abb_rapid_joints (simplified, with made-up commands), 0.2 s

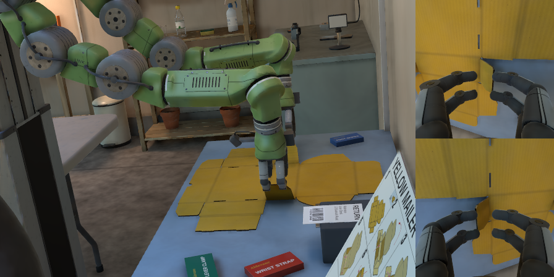R joints 1 23 33 31 47 -104 -59, 608 -140 58, 0 25 -97, 1 97 25, 22, tips 18 -19 130, 18 20 130, -18 20 130, -18 -17 129. L joints 1 36 -3 60 52 -114 -53, 609 143 58, 0 -25 -97, 1 97 -25, 23, tips 18 19 129, 18 -20 131, -18 -20 131, -18 17 129. Torso joints 773. Base. Camera 766 -1410 594, -22 93 -30, 97 19 -13
T_ROB_R: MoveAbsJ [0.7,22.6,33.1,30.6,47.5,-104.3,-58.5], v10, fine, tool0;
T_ROB_R: g_MoveTo 22.4;
T_ROB_R: Set_thumb [18.5,-18.7,129.5];
T_ROB_R: Set_index [18.4,19.7,130.5];
T_ROB_R: Set_middle [-18.4,19.7,130.5];
T_ROB_R: Set_ring [-18.4,-16.9,129.5];
T_ROB_L: MoveAbsJ [1.0,35.6,-2.7,60.2,52.3,-114.0,-52.9], v10, fine, tool0;
T_ROB_L: g_MoveTo 23.1;
T_ROB_L: Set_thumb [18.5,19.0,129.3];
T_ROB_L: Set_index [18.4,-20.2,130.6];
T_ROB_L: Set_middle [-18.4,-20.1,130.5];
T_ROB_L: Set_ring [-18.4,17.2,129.0];
Set_torso [772.5];
Set_base [0.0,0.0,0.0];

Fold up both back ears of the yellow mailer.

T_ROB_R: MoveAbsJ [0.4,22.7,33.0,30.4,47.8,-104.2,-58.2], v20, fine, tool0;
T_ROB_R: g_MoveTo 20.4;
T_ROB_R: Set_thumb [18.5,-16.3,129.5];
T_ROB_R: Set_index [18.4,19.8,130.5];
T_ROB_R: Set_middle [-18.4,19.8,130.5];
T_ROB_R: Set_ring [-18.4,-18.0,130.6];
T_ROB_L: MoveAbsJ [0.7,35.7,-2.7,60.1,52.6,-113.9,-52.7], v20, fine, tool0;
T_ROB_L: g_MoveTo 21.0;
T_ROB_L: Set_thumb [18.4,16.5,129.3];
T_ROB_L: Set_index [18.4,-20.3,130.9];
T_ROB_L: Set_middle [-18.4,-20.3,130.9];
T_ROB_L: Set_ring [-18.4,18.3,129.9];
Set_base [0.0,-0.1,0.0];
